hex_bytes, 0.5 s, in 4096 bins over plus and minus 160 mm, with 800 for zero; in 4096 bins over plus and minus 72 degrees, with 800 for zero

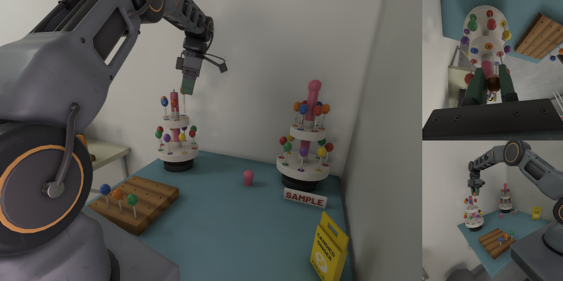R -81 99 724, -24 97 -3, 12 0 -99, 22. Base. Camera 385, 0 36 93, 100 1 0

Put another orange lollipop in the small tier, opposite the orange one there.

81B7C684F81080180BD3C800800800
